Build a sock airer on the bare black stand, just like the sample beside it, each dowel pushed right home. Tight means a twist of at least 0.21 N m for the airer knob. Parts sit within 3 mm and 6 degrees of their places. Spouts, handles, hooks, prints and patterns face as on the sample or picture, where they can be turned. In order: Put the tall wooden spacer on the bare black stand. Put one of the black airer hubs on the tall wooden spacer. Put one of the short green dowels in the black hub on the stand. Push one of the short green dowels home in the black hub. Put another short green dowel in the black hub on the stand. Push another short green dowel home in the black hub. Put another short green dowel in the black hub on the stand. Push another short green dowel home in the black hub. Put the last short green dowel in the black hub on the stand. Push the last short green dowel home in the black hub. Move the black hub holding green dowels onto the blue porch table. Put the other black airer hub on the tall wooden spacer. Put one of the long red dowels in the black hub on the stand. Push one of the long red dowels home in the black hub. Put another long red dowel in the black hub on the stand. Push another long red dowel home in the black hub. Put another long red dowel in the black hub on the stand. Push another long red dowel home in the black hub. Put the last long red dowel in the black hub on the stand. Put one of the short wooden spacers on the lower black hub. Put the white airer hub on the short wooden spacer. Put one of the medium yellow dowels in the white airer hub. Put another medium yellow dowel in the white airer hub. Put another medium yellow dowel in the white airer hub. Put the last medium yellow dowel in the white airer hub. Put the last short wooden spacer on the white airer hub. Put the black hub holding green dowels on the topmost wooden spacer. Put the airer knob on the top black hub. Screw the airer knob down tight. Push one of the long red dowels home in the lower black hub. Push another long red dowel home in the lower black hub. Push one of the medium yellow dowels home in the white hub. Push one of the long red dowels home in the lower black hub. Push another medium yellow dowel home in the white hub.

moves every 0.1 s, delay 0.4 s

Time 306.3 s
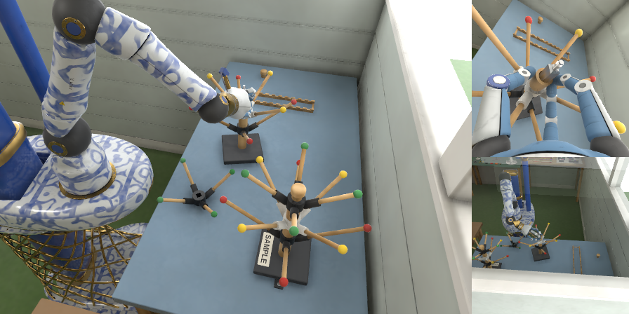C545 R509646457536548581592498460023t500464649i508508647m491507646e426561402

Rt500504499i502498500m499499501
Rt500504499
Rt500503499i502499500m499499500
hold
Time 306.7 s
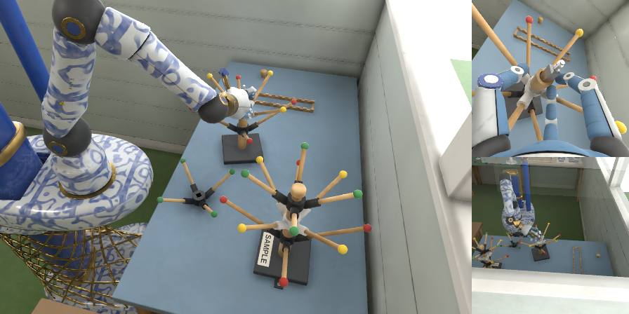C545 R508646457535548581592498461037t500453648i512511647m487510646e426561402

Rt500502500
R500499499t500501500
R499497496
R497492492
R495484485
R492476480
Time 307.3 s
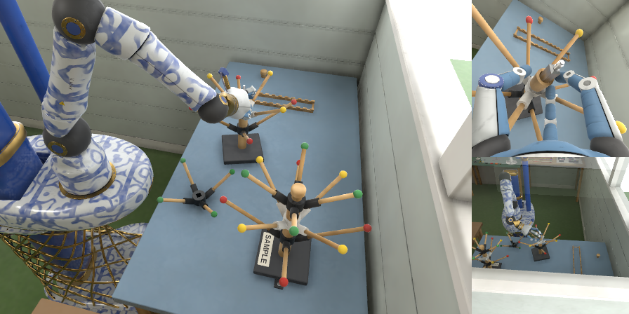C545 R508646457535548581592498461035t500458647i515509647m485509647e426561402

R488472478499499499500
R483473478497498498500
R475480476493494495500
R466487473489490491500
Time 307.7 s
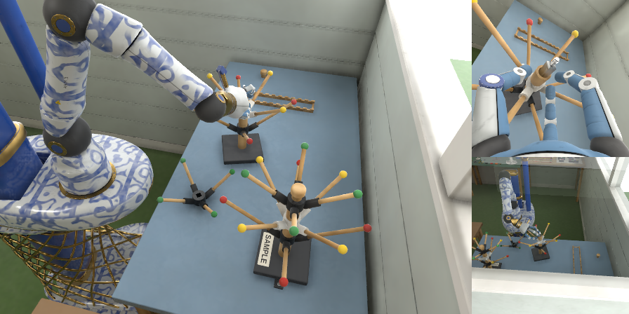C545 R507641452536548580592498460034t500458647i515509647m485509647e423560402

R461495467486487488500
R459502462483483485500
R463513458480480483500
R470522458480478483500
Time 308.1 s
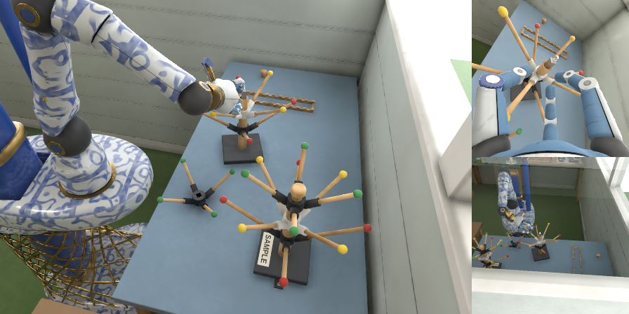C545 R500632443535551579593492464034t500458647i515509647m485509647e410556402

R476532459480476483500
R481539461479475484500
R485545464480474485500
R488548466481473485500
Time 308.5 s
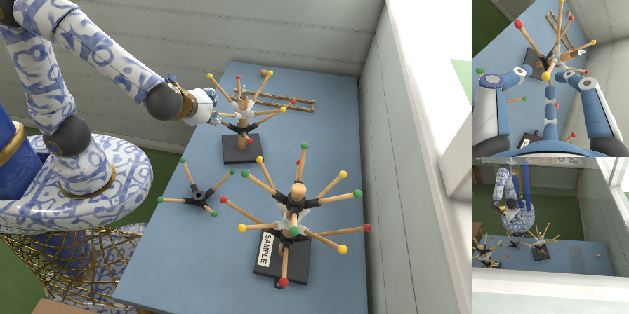C545 R483633427530562573593466490034t500458647i515509647m485509647e397554403

R490549467481473486500
R491549470482474488500
R493547474484475490500
R495542478486478492500
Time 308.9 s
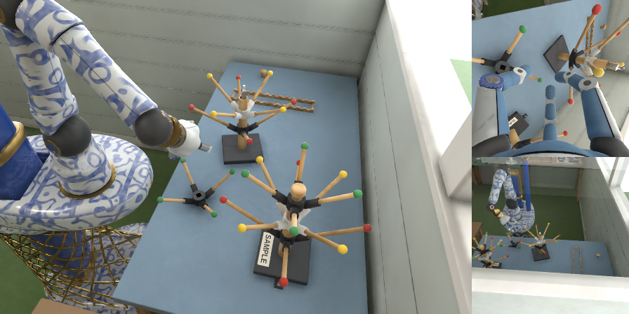C545 R474652408523576561574446540034t500458647i515509647m485509647e401555401

R497536484489483494500
R498530491492488496500
R499522496495492497500
R500514499497496498500
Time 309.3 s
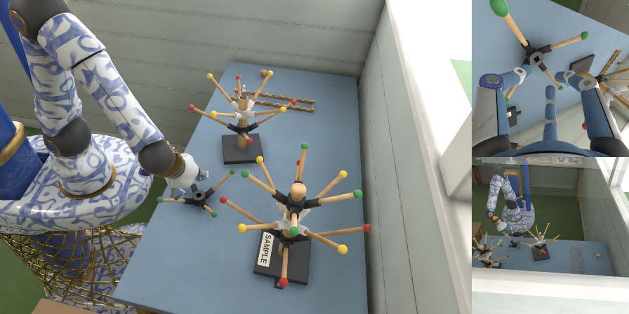C545 R470672396516586549543449574034t500458647i515509647m485509647e413557394

R500507500
hold
hold
Rt500511500i511506500m490505500
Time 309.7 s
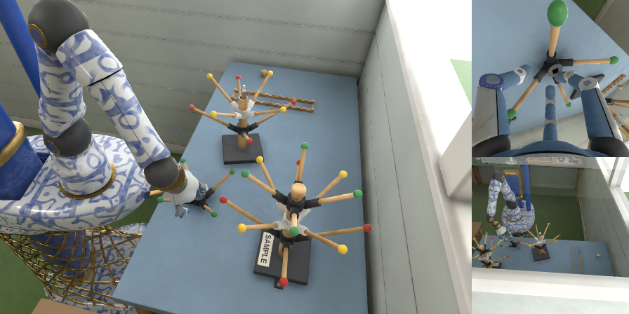C545 R470684392514589543528455585034t500458647i515509647m485509647e421561390

Rt500519500i510506499m489506499
Rt500518500i511506500m489506500
Ri513507500m487508500
hold
hold
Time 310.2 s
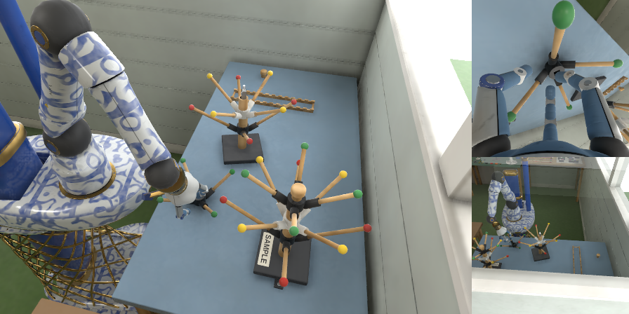C545 R470685392514589542527455585036t500461647i517510647m484510647e422561389

hold
hold
hold
R501503502
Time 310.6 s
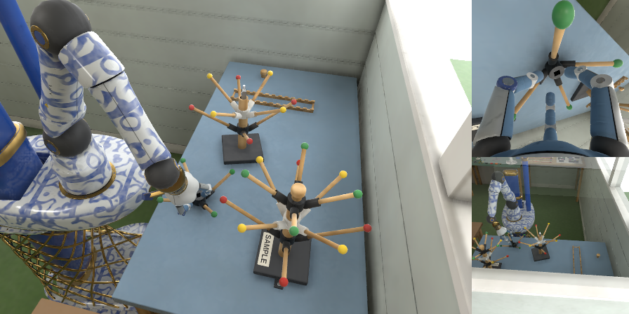C545 R470685392514589542527455585047t500479647i532518647m469518647e422561389

R502507504
R503513507500499501500
R503518509
R504519509
R503518508
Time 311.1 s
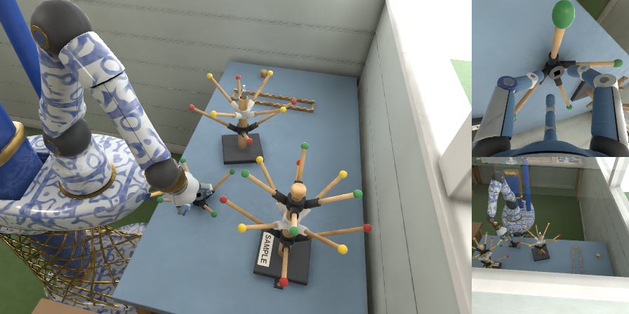C545 R470685392514589542527455585051t500479647i534519647m466520646e423561389

R501513506
R501508504
hold
hold
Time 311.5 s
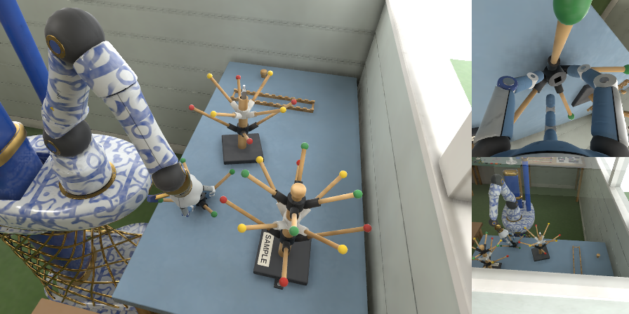C545 R471692396513590543527455585051t500479647i534519647m466520646e429565387

hold
Ri492496500m509494500
Ri491495503m508495503
Ri491495503m508495503
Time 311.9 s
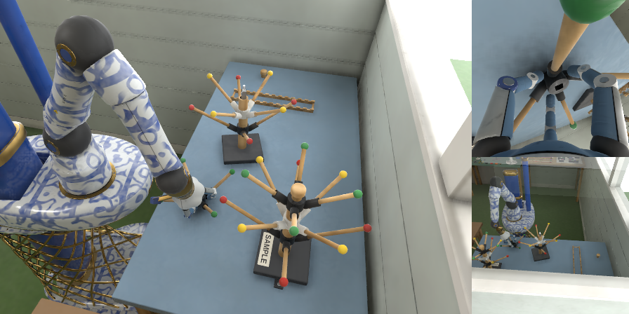C545 R472696398513590543527455585051t500479647i534519647m466520646e432567386

Ri491495502m509495502
Ri490494501m510495501
Ri490495501m509495502
Ri488495500m511496501
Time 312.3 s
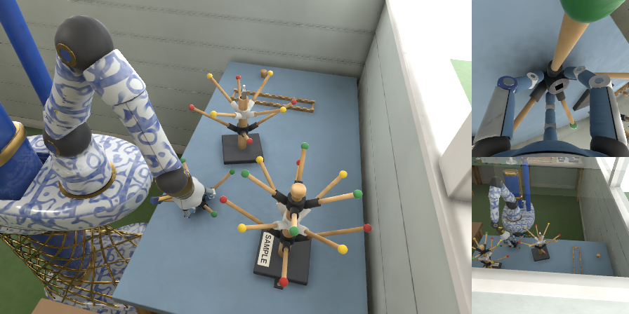C545 R472696398513590543527455585041t500479647i528516648m472516648e432567386

Ri485495498m514495499
Rm514496497
hold
R500502500500500500500
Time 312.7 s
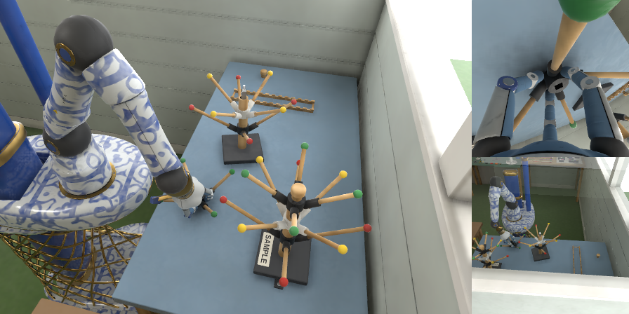C545 R472696398513589543527455585036t500479647i526513652m474513653e432567386

hold
hold
R500496501
R500488501
R500475501
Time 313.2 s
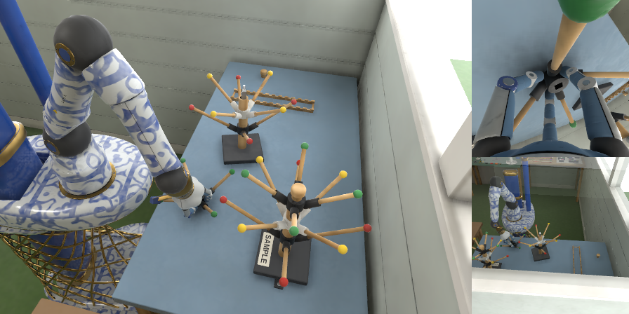C545 R472696398513589543527455585035t500479647i525512653m474513654e432567386

R501462502500501500500
R503450504500502500500
R505442507501503500500
R507439510501504500500
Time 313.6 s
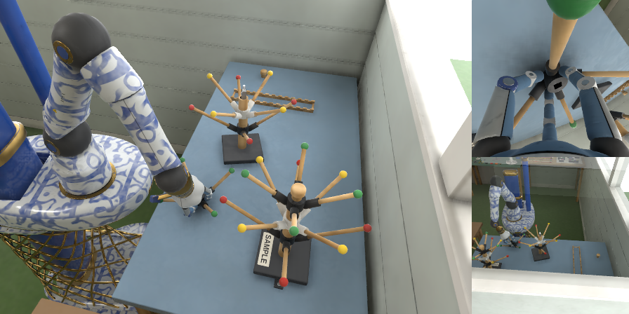C545 R472695398513589543527455585035t500479647i525511653m474512654e430565387

R509438512501505500500
R511439514501505500500
R513439516501506500500
R517441521501507501500
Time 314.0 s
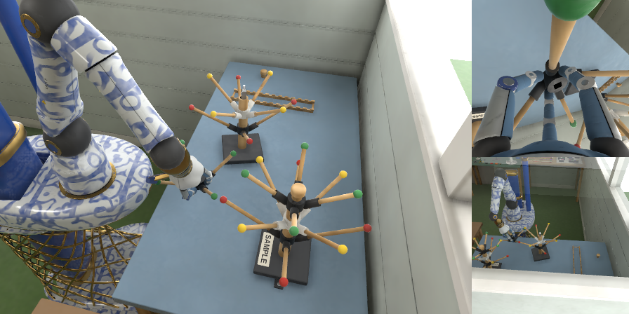C545 R473673400515589542529455585035t500479647i525510653m474512654e414557396

R519446527501507501500
R523454536501508500500
R525462544501508500500
R527473551501508500500
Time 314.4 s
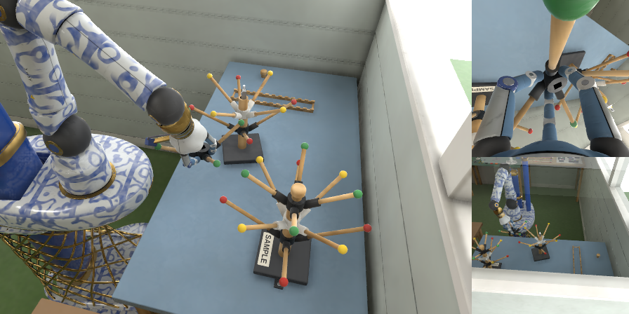C545 R477647405518589541536455582035t500479647i525510653m474512654e397554403

R528484554501508499500
R528492555500508499500
R526497554500507499500
R523501549501506499500
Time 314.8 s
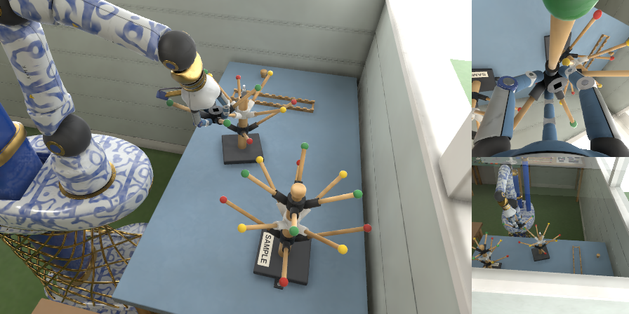C545 R486627420522590539546456577035t500479647i525510653m474512654e394554405

R519504539501505499500
R513505526501504499500
R508506515
R503504506
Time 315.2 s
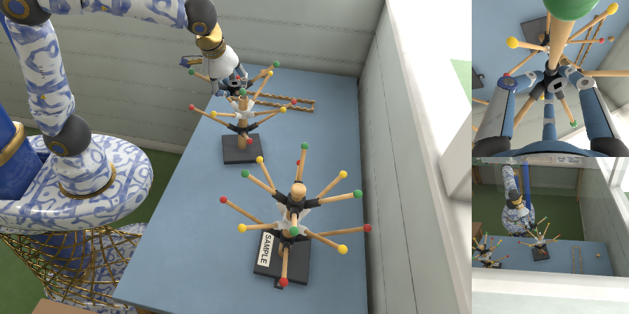C545 R498622444526590536554456572035t500479647i525510653m474512654e402555407

R501502502
hold
hold
hold
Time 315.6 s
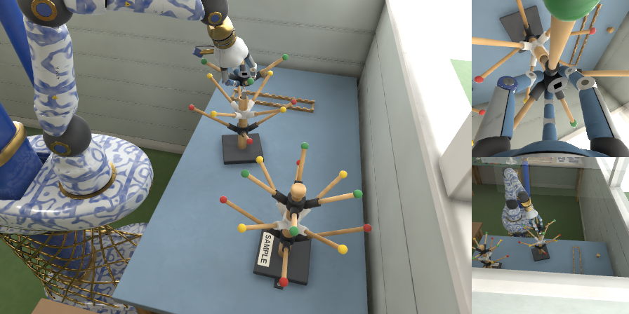C545 R503624456528590535558455568035t500479647i525510653m474512654e410556408

R499504500500501500500
R498508500500502500500
R498511500
R499512500
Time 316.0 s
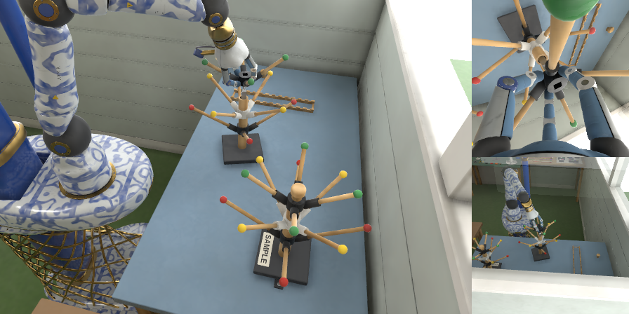C545 R504625457528589535558455568035t500479647i525510653m474512654e410556408

R500512500
R500510500
R499511500
R500513500500499500500
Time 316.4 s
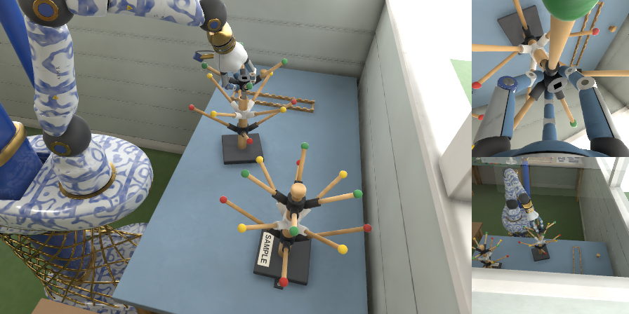C545 R503628457529589535559455567035t500479647i525510653m474512654e410556408

R501511499500494501500
R502507498500488501500
R502505498500486500500
R502504499500487499500
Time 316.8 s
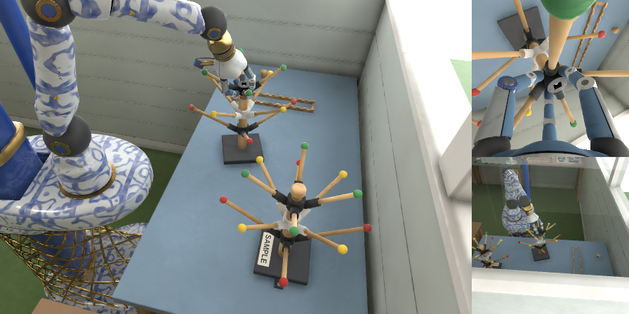C545 R503634457529589535559455567035t500479647i525510653m474512654e411556408

R501504499500492500500
R500504500500496500500
hold
R500501500
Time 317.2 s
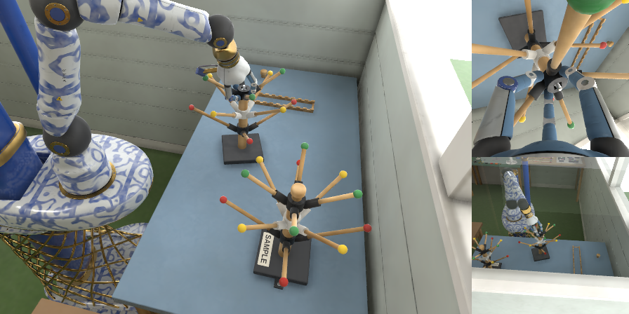C545 R504637456523589539547455576035t500479647i524511654m474510653e415557408

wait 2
Ri508506498m492507498
Rm493508498
Ri508506498m494509498
Ri508505498m493506498
R500500500i503502499m496503499
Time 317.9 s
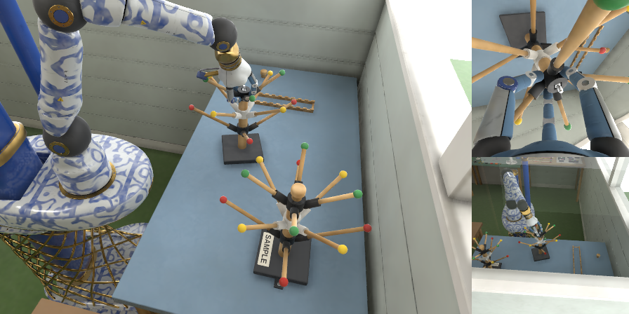C545 R504638456521589540543455578035t500479647i525512654m474510653e417558407

Ri500500499m497500499
Ri499500498m500500498
Rm501500498
Ri501501498m501501498
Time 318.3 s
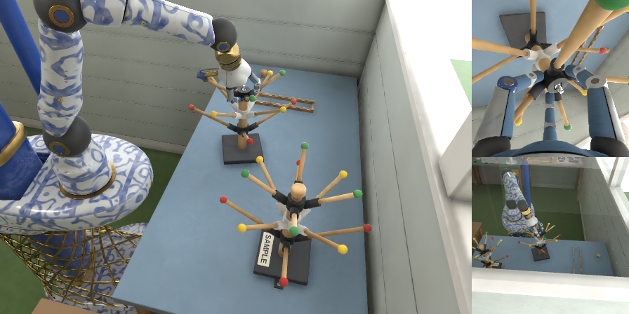C545 R504638456521589540543455578048t500479647i533519651m467518651e417558407

Ri501501498
Rm500501499
hold
R500499500
R499496498
R498490496
R496481492
R493474489499500501500
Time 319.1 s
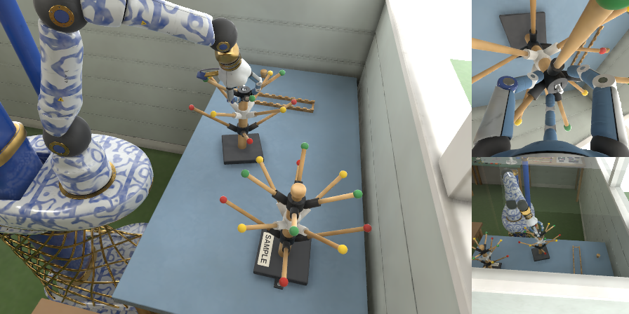C545 R504638456521589540543455578050t500479647i534520647m466519647e417558407

R485468487497500502500
R478465487494500503500
R473465488491499505500
R472468489490499506500
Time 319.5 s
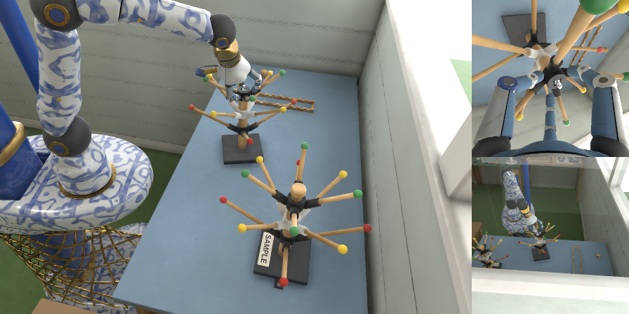C545 R503634454521589540543455578050t500479647i534520647m466520647e415557407

R475474491491500505500
R479480494493500504500
R486486497495500503500
R493492498497500502500
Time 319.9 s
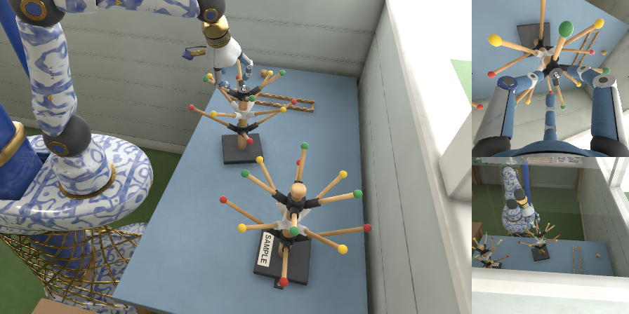C545 R496621449518592534544461581050t500479647i534520647m466520647e406555407

R497497499
R499499500499500501500
hold
R500500500
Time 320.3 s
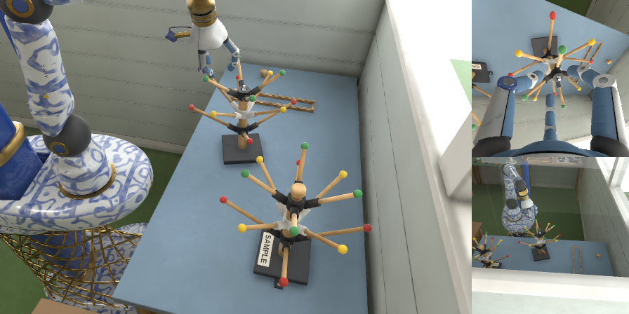C545 R485610445512597523546475585050t500479647i534520647m466520647e400554408

hold
B500504500
B501510500
B503517500
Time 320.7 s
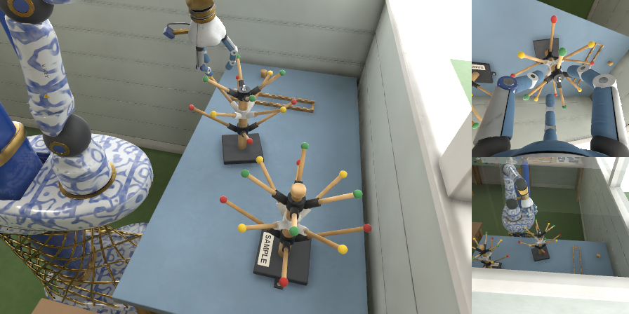C545 R484610445511597521547477585050t500479647i534520647m466520647e400554408

B504524500
B504531499
B504537499
B505541500
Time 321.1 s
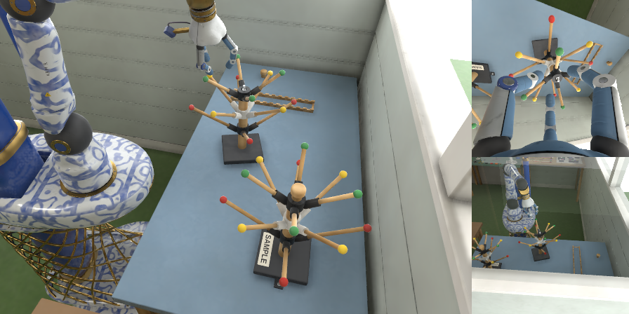C545 R485610448511597521547476585050t500479647i534520647m466520647e401554410

B506546500
B507550499
B507553499
B507555499
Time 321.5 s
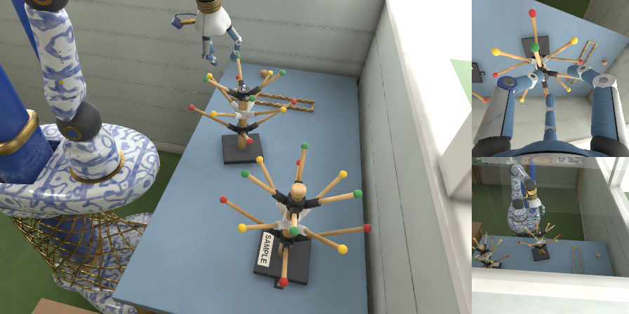C545 R487610461511597521547476585050t500479647i534520647m466520647e403554422

B507556499
B508558499
B508557500
B507555500
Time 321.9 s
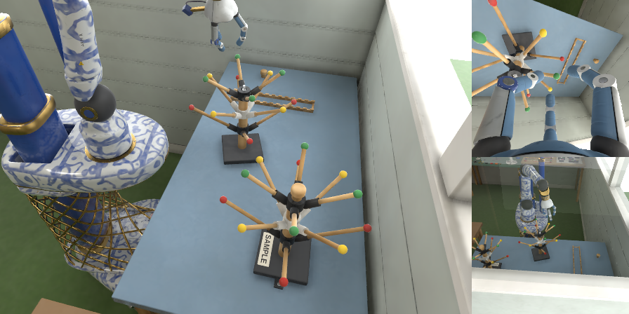C545 R492610483511597521547477585050t500479647i534520647m466520647e407554443

B506552499
B506548499
B506544500
B506540500
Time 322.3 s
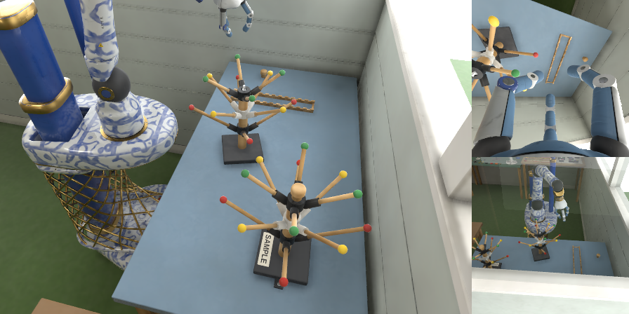C545 R497610507511597521547477585050t500479647i534520647m466520647e412554467

B505535499
B504529499
B502522500
B501514500
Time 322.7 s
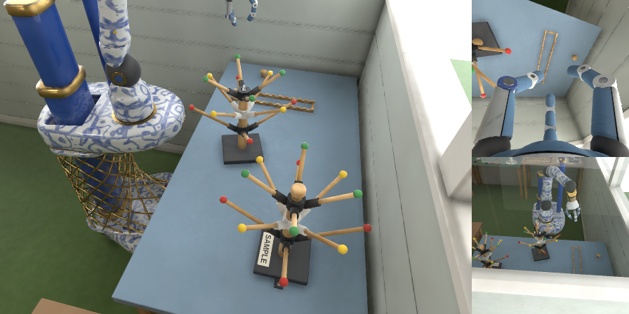C545 R501610527511597521547477585050t500479647i534520647m466520647e417554488

B501507500
hold
hold
hold
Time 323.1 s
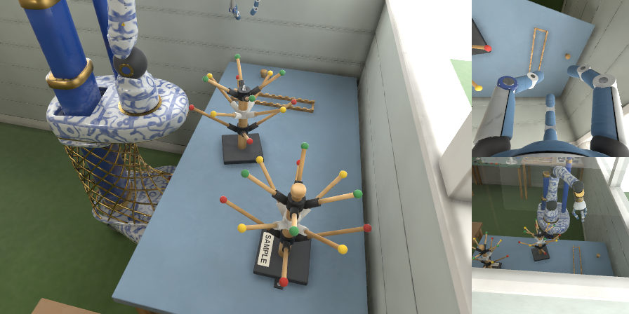C545 R504610538511597521547477585050t500479647i534520647m466520647e419554501

hold
Rt500497500i497498500m503498500
R502504503500499500500t500488500i495497500m506497500
R504510507499498500500
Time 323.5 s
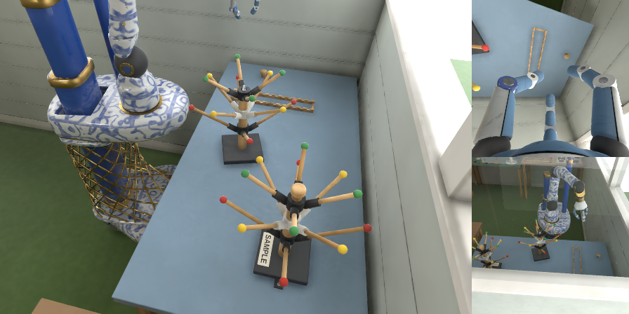C545 R504610539511597521547477585050t500479647i534520647m466520647e420554503

R509519513498496500500i497498499
R512527519497495500500
R517536527496493500500
R520543532495492501500
R521547534495491501500
